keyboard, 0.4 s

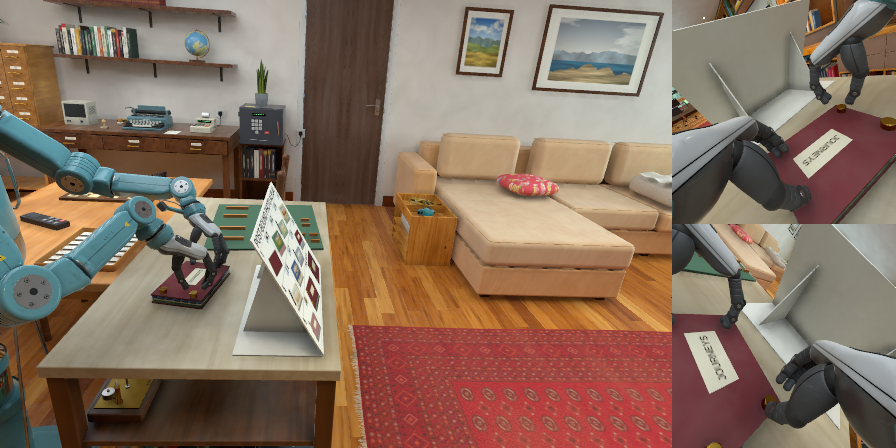R -317 528 920, 5 100 1, 97 -5 25, 28, tips 15 25 124, 21 68 125, 4 68 125. L -339 547 1078, -4 94 -34, -95 7 30, 57, tips 19 -12 124, 21 -83 125, 6 -85 125. Base. Camera 1388, 2 36 93, 100 -6 0

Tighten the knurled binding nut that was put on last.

R> a2 r1 s1 q9 x1 L> z2
